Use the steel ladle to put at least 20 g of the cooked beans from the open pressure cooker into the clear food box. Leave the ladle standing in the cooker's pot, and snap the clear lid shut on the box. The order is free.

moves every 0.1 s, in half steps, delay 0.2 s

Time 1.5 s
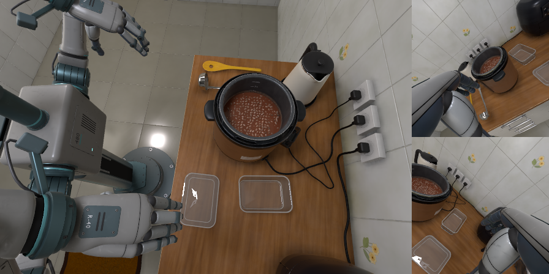C570 R471587252500600501600500498093t515490622i521603619m504605623r487605619l472601598e409607213 L444597347500600500400500502093t515510622i521397619m504395623r487394619l472398598e396600415

hold
L504508506503506497500
L511520516506512494500
L518534527508520490500
L526544536511528487500
L529550541511532485500
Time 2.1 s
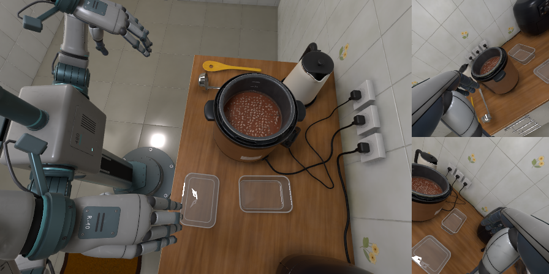C570 R471588252500600501600500498093t515490622i521603619m504605623r487605619l472601598e409607213 L446601350504600504401504511093t515510622i521397619m504395623r487394619l472398598e398605419

L529552541513532485500
L527550538513532485500e502574539
L526550536513532485500
L529552539513532485500
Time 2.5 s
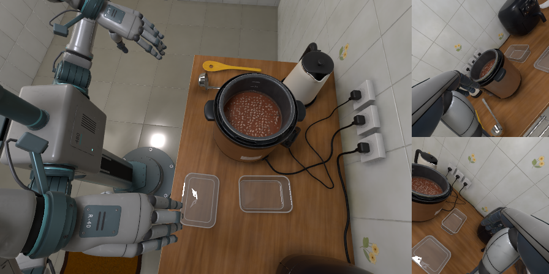C570 R471587252500600501600500498093t515490622i521603619m504605623r487605619l472601598e409607213 L453612359517598511407512535093t515510622i521397619m504395623r487394619l472398598e399621429

L529550541511532485500
L526552542512532483500
L527552540514532484500
L527552540514532484500
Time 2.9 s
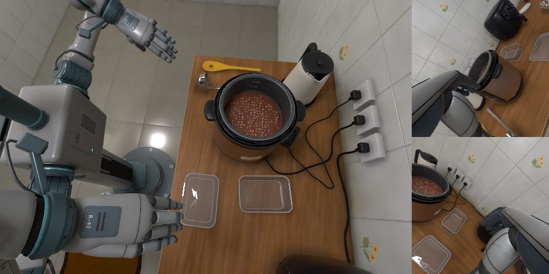C570 R471588252500600501600500498093t515490622i521603619m504605623r487605619l472601598e409607213 L459623368532594514420518558093t515510622i521397619m504395623r487394619l472398598e391635436

L527550538513532485500
L527550540513532485500
L528552543514532484500
L528552543514532484500
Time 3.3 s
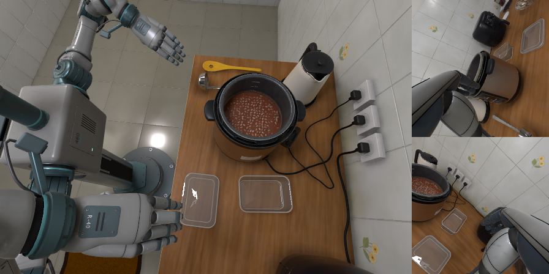C570 R471588252500600501600500498093t515490622i521603619m504605623r487605619l472601598e409607213 L466634377545588514439519577093t515510622i521397619m504395623r487394619l472398598e378643439

L529552541513534485500
L531552542511534485500
L531552542512532483500
L529552541514530484500
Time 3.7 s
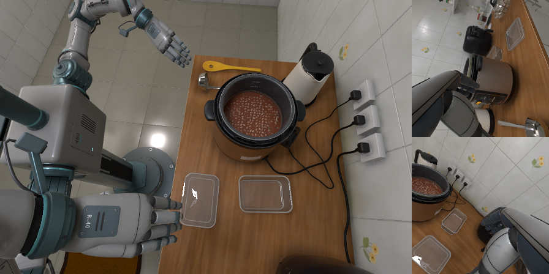C570 R471587252500600501600500498093t515490622i521603619m504605623r487605619l472601598e409607213 L472645386558581509462517591093t515510622i521397619m504395623r487394619l472398598e368647440

L527556538514532484500
L527560534513532485500
L529566528513530485500
L530574518513528485500
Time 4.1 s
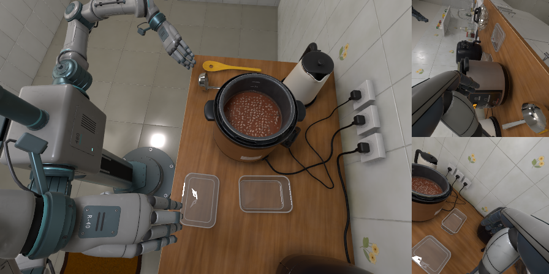C570 R471587252500600501600500498093t515490622i521603619m504605623r487605619l472601598e409607213 L478657395569573501487511599093t515510622i521397619m504395623r487394619l472398598e366648440

L528586509511526487500
L524582504510522489500
L519570500509518490500
L511546497506512494500
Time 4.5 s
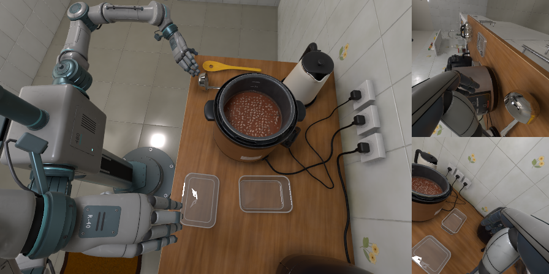C570 R471588252500600501600500498093t515490622i521603619m504605623r487605619l472601598e409607213 L484675397575566493507503600093t515510622i521397619m504395623r487394619l472398598e369649440

L505518497
hold
L500500500500500500500
hold
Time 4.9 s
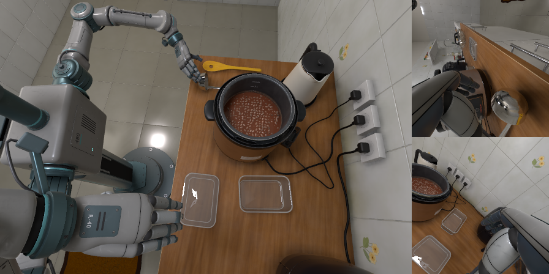C570 R471588252500600501600500498093t515490622i521603619m504605623r487605619l472601598e409607213 L486681397576564491512500599093t515510622i521397619m504395623r487394619l472398598e371649440

L500500500
L503508499
L508520496
L513534494500498500500
L518544491
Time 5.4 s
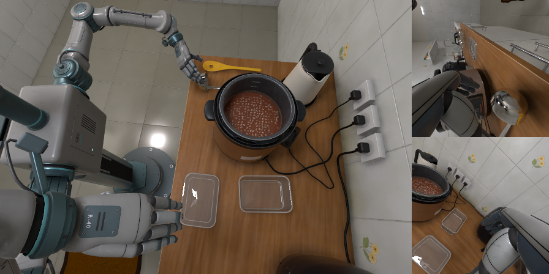C570 R471587252500600501600500498093t515490622i521603619m504605623r487605619l472601598e409607213 L487682397576564491512500599093t515510622i521397619m504395623r487394619l472398598e372649440

L518546491
L516540495
L514536496500498500500
L511532497
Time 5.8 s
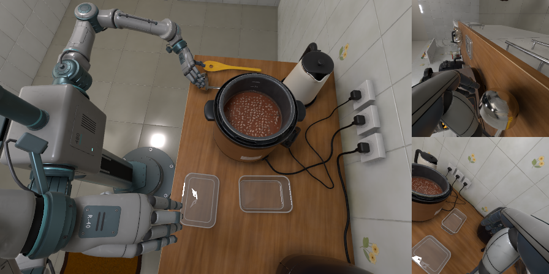C570 R471588252500600501600500498093t515490622i521603619m504605623r487605619l472601598e409607213 L490691395576564491511500599093t515510622i521397619m504395623r487394619l472398598e376650440

L509528499
L509522499
L504514499
L502506501
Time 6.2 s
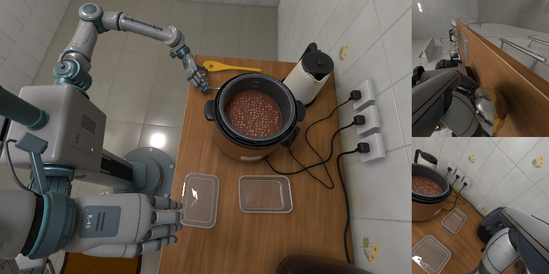C570 R471587252500600501600500498093t515490622i521603619m504605623r487605619l472601598e409607213 L493698395576564492511500599093t515510622i521397619m504395623r487394619l472398598e379650440

hold
Lt500499500i500501500m500501500r500501500l500501500
L500498500t500488500i500511503m500512500r500512500l500508504
hold
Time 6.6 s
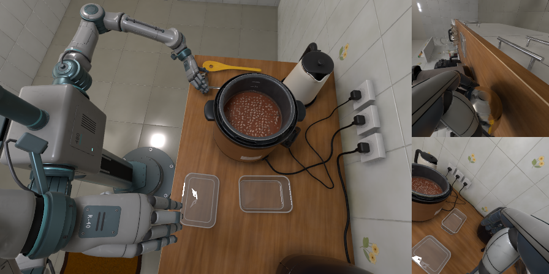C570 R471587252500600501600500498093t515490622i521603619m504605623r487605619l472601598e409607213 L493699395576564492511500599093t515510622i521397619m504395623r487395619l472399598e380650440

Lt500489500m500512500r500511500
Lt500488500i500495499m500511500r500510500l500505502
Lt500498500m500512500r500511500l500505502
Lt500493501i500512502m500501500r500507500l501508503
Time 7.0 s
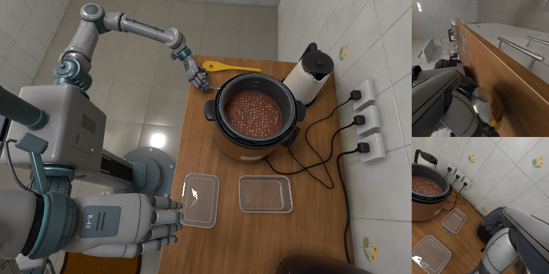C570 R471588252500600501600500498093t515490622i521603619m504605623r487605619l472601598e409607213 L493699395576564492511500599077t515499622i521405622m504408623r488408620l472407602e380650440

Lt501476499i499524503m500505500
Lt502459494i499531502m500508499
Lt503455491m500511499
Li499526500r500501500
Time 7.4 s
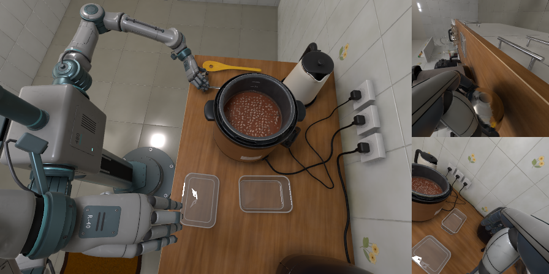C570 R471588252500600501600500498093t515490622i521603619m504605623r487605619l472601598e409607213 L493699395576564492511500599073t515498622i521409622m504411623r488415620l473414605e380650440

hold
Lm501510499
hold
E491490
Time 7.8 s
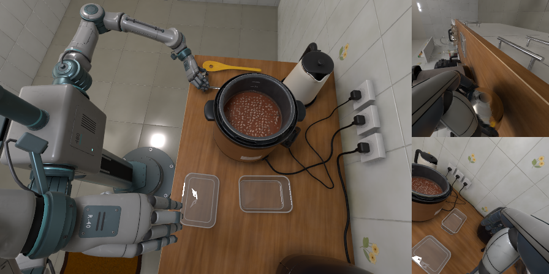C570 R471588252500600501600500498093t515490622i521603619m504605623r487605619l472601598e409607213 L493699395576564492511500599072t515496623i522408622m503410623r488416620l473415605e380650440

E471465
E446434
E428412
E425410
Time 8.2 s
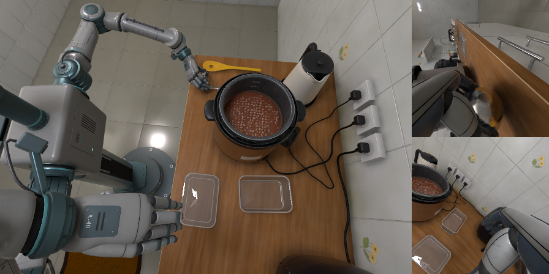C570 R471587252500600501600500498093t515490622i521603619m504605623r487605619l472601598e409607213 L493699395576564492511500599072t515496623i522408622m504410623r488416620l473415605e380650440

E441429
hold
hold
hold
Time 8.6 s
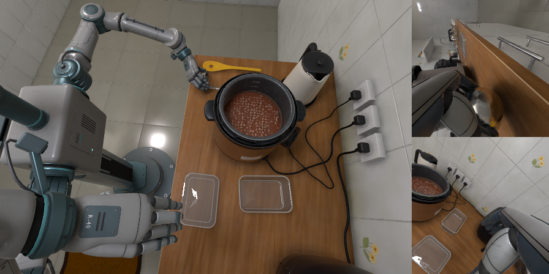C570 R471588252500600501600500498093t515490622i521603619m504605623r487605619l472601598e409607213 L493699395576564492511500599072t515496623i522408622m504410623r488416620l473415605e380650440

hold
hold
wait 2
R499496508497494492500t500510500i500491503m500489500r500489500l500493504 L498490500500500498500
R497492518495488484500t500512500i500489503m500488500r500488500l500492504 L496478500500500496500
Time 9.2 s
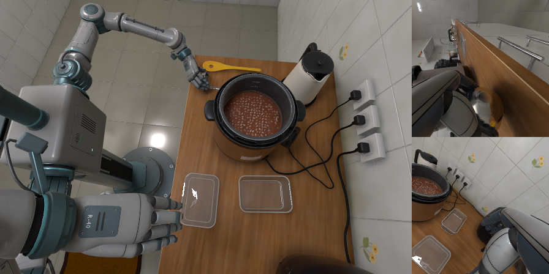C570 R471588252500600501600500498093t515490622i521603619m504605623r487605619l472601598e409607213 L493699395576564492511500599072t514496623i522408622m504410623r488416620l473415605e380650440

R496490528490484479500t500511500i500489503m500488500r500489500l501491504 L492460501497500492500
R495488534488482475500t500511500i500489502m500489500r500490499l501491504 L488446501497500486500
R495486534490480473500t500512500i500490501m500488500r500489500 L484430505499500480500
R495486534490478471500m500489500r500489500l500494502 L480416505496502474500
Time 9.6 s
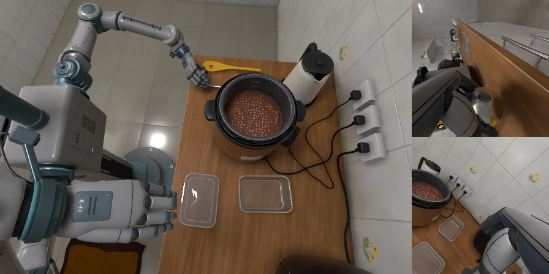C570 R471585257515599495598485510073t515503622i521591622m504591623r488592620l472592603e410609212 L492691395580560492510500599072t515496623i522408622m504410623r488416620l473415605e375650440

R494488533490478471500t500507500i500495500m500495500r500495500l500497501 L478412504496502472500e454494499
R494488533490478473500i500499500m500499500r500496500l500496501 L476410502496504472500t504458491i498528500m501512499e458494499
R495490534490480473500t500504499i500494500m500497499l500496501 L476408498494508474500e466500499
R497490534488480471500t500498500i500497500m500498500l500498501 L475408492492512477500e476504500
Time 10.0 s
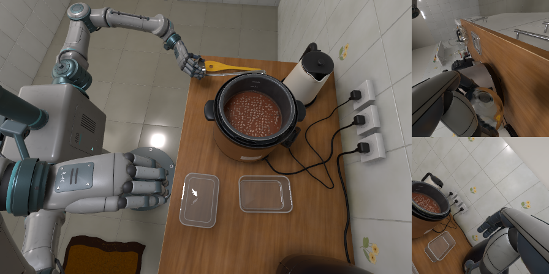C570 R470582265537592492590466527054t515513622i521583623m504582623r488582620l472586605e412613210 L487671395590543489512500599072t515496623i522408622m504410623r488416620l473415605e365649439

R498488532488480473500t500501500 L477408486490518479500e488502499
R496488532490478473500t501511499i500493500m500496500l500499500 L476404478490522477500e496500500
R496490532490478473500t500502500i500501500m500501500 L476406476490522479500
R496490532490478471500t500499500i500501500m500501500 L476408474490524479500
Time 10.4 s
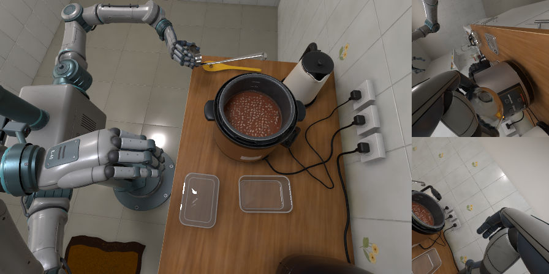C570 R470579272557581492576451543048t515516622i521579623m504579623r488581620l472583606e414617209 L482650392594526476524503597072t516496623i522408622m504410623r488416620l473415605e362649439

R496490532490478471500l500499500 L478412474488524479500
R498490532490478471500l500500501 L480420471489526481500
R498490532488478471500 L482430467489528483500
R498490532488480473500 L485444463489528485500
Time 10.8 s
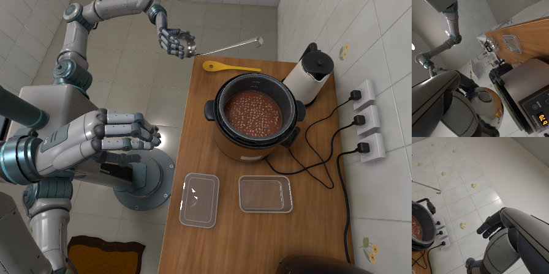C570 R470576280575566497555440559050t515515622i521580623m504580623r488581620l472582606e415622208 L477631385590509458542505591072t516496623i522408622m504410623r488416620l473415605e365649439

R498490532490480473500 L489454461489530487500
R498490532490478471500 L491462459489532487500
R498490530490478471500 L493470458487532487500
R498490530490478473500e493514490 L493476456487532489500
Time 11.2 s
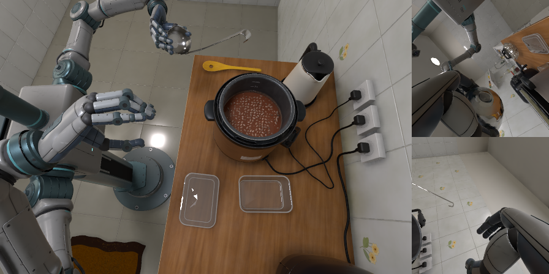C570 R470573287587548504531436571050t515515622i521580623m504580623r488581620l472582606e417626207 L474619376578496438562506578072t516496623i522408622m504410623r488416620l473415605e374647440

R498490530488478473500e487508489 L495478454489532489500
R498490530488478471500e487508489 L492478452489534489500
R500492530490478471500e496512494 L495478454489534489500
R502492530490478473500e498510496 L495478454489532491500t502458491i498527500
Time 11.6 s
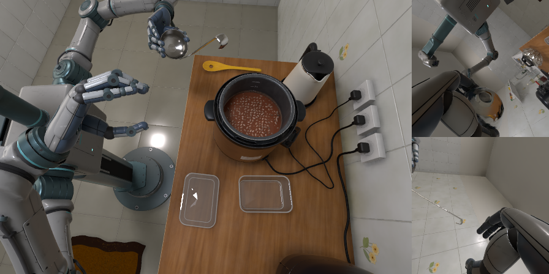C570 R469570294594529516506439579050t515515622i521580623m504580623r488581620l472582606e415629205 L472614366560484421580506560072t516496623i522408622m504410623r488416620l473415605e385644439

R502490532490478473500e500506498 L497482460489528493500
R500488530490480473500 L498486472491520493500
R500492524490484477500 L497492484496510496500
R499494520493486480500e504504502
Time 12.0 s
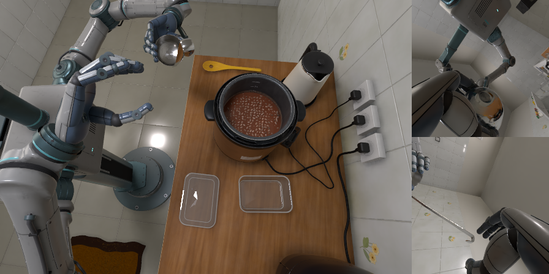C570 R470567302595511529481447582050t515515622i521580623m504580623r488581620l472582606e416630204 L471610357541475412591504541072t516496623i521408622m504410623r488416620l473415605e397642435

R499496512
hold
hold
R508502521502500498500
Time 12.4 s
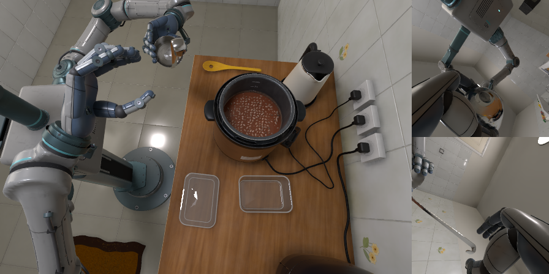C570 R470566304594504535471452583050t515515622i521580623m504580623r488581620l472582606e416631205 L470609356540475412591504540072t516496623i521408622m504410623r488416620l473415605e398642435

R517506543504500494500t500505500i500495500m500495500r500495500l500495501
R528508558505500492500 Lt501458491
R535508562506500494500t500505500m500495500r500495500l500495501
R537504545504500496500i500496500m500496500r500496500l500496501
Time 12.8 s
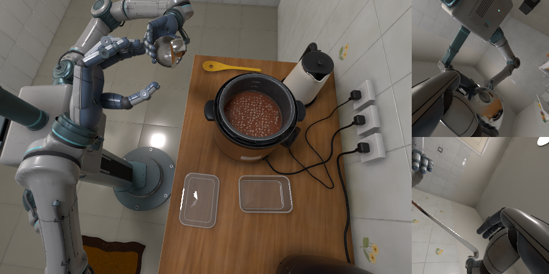C570 R473567312594499535469451581043t515518622i521576623m504577623r488577620l472579607e422630209 L470609356540475412591504540072t516496623i521408622m504410623r488416620l473415605e398642435

R538500527
R533500514502500498500t500501500m500499500
R527500508t501512497i500493499m500496499
R514500505t500504499i500498500m500499500
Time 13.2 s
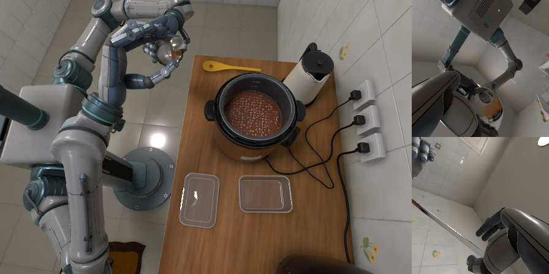C570 R481567320594497535468450580037t515520622i521573623m504573623r488573620l472575608e429630215 L470609356540475412591504540072t515496623i521408622m504410623r488416620l473415605e398642435

Rt499500500i500501500
Rt499495501
Rm500501500
hold
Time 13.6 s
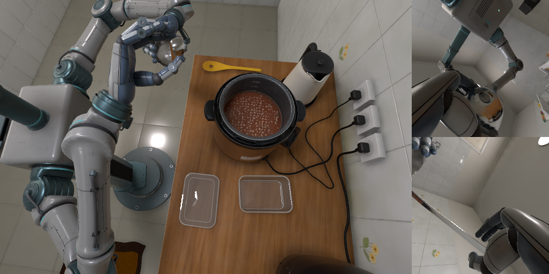C570 R483567321594496535468450580033t515524621i521572623m504572623r488573620l472575608e429630216 L470609356540475412591504540072t515496623i521408622m504410623r488416620l473415605e397642435

hold
Rt500505500i500495500m500495500r500494500l500496500
hold
Ri500495500r500494500l500496500
Rt500503500i500495500m500495500r500494500l500495500
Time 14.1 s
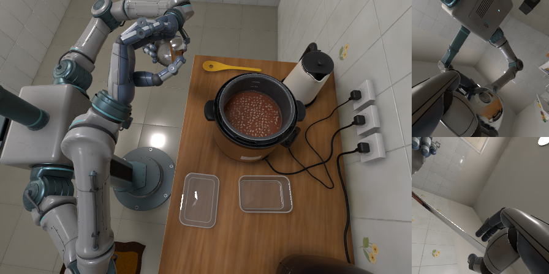C570 R483567320594496535468450580028t515526622i521569623m504569623r488569620l472571608e429630216 L471609356540475412591504540072t515496623i521408622m504410623r488416620l473415605e397642435

Rt500503500i500495500m500495500r500494500l500494500
Rt500503500i500495499m500495500r500494500
Rt500504500i500494499m500495500r500494500l501495500
Rt500504500m500495500r500494500l501495500
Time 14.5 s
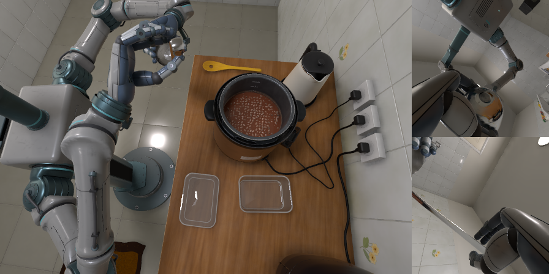C570 R483567320594496535468450580019t515529622i521563623m504563623r488562620l472565608e429630216 L471609356540475412591504540072t515496623i521408622m504410623r488416620l473415605e397642435

Rt500504500i500498500m500495500r500494500l500495500
Rt500504500i500499500m500495500r500494500l500494500
Rt500504500i500496499m500495500r500495500l500494499
Rt500504500m500495500l500495499
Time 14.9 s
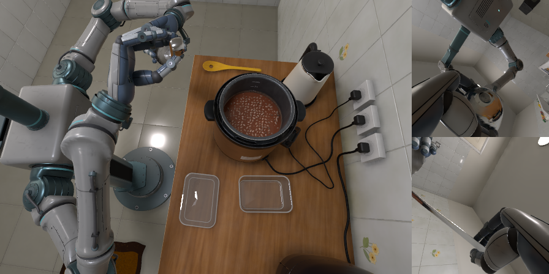C570 R483567320594496535468450580010t515533622i521559622m504558623r488555620l472560608e429630216 L470609356540475412591504540072t515496623i521408622m504410623r488416620l473415605e397642435

Rt500504500i500496499m500495500l500496499
Rt500502500i500497499l500499500
Rt500499500m500499500l500501500
Rl500501500
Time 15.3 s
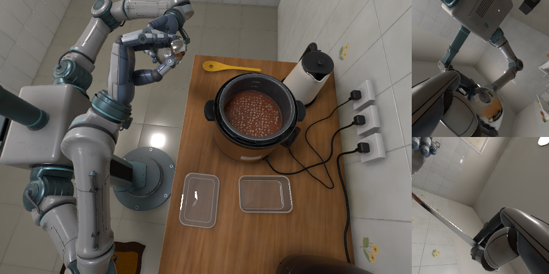C570 R483567320594496535468450580003t515536622i521554621m504553623r487553620l472554607e429630216 L471609356540475412591504540072t515496623i521408622m504410623r488416620l473415605e397642435

Ri500505502l500499500
Rl500501500
Rt500501500
Ri500497499l500499500 Lt503459491m501512500
Rl500500501
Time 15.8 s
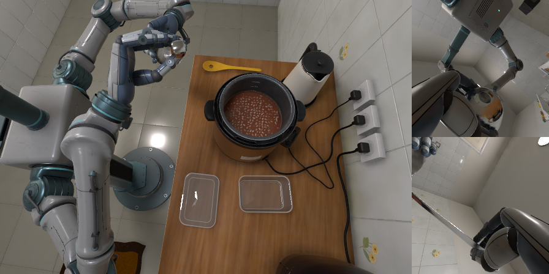C570 R483567320594496535468450580006t515535622i521559622m504553623r488552620l472555607e429630216 L470609356540475412591504540072t515496623i521408622m504410623r488416620l473415605e397642435

hold
Ri500504501l501499500
hold
Ri500506502
Rt502516494i499499500m500495498
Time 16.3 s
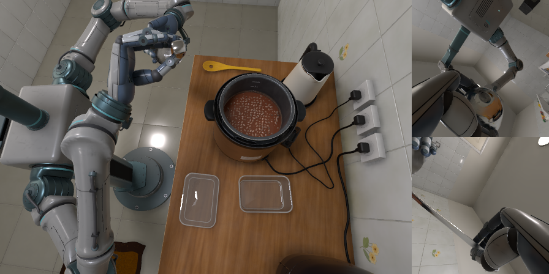C570 R483567320594496535468450580005t515535622i521557621m504553623r488552620l472555607e429630216 L470609356540475412591504540072t515496623i521408622m504410624r488416620l473415605e397642435

Rt504530486i499489497m501491496r500500499l500501500
Rt506538477i499482493m501488493r500499499
Rt505534479m501486492r501495498
Rt505535479i500486494m501481491r502490496l500497499
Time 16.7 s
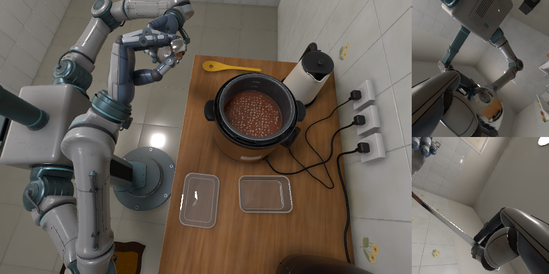C570 R483567320594496535468450580000t515540621i520555621m504553624r487554620l473554607e429630216 L470609356540475412591504540072t515496623i521408622m504410624r488416620l473415605e397642435

Rt505534480
hold
Rt506535479i497487495
Lt501478498i499513501m500506500
